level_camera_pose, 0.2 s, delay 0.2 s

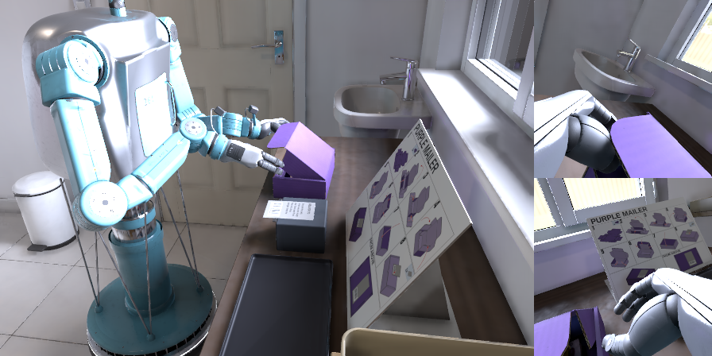R -1 462 969, 64 58 50, 64 -4 -77, 30, tips 15 24 124, 21 69 126, 4 70 125. L 86 491 1211, 85 39 -37, -40 1 -91, 0, tips 13 -40 123, 18 -53 125, 4 -53 125. Base. Camera 586, -2 46 89, 100 4 0
R500616492564558550564496423030t500500500i500500500m500500500 L522623553585539463460501409000t500500500i500500500m500500500 B500500500

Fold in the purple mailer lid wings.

R505603493532578554585503447048t500491500i500508500m500508500 L522623552584539463459501409000t501481492i502517492m500503499
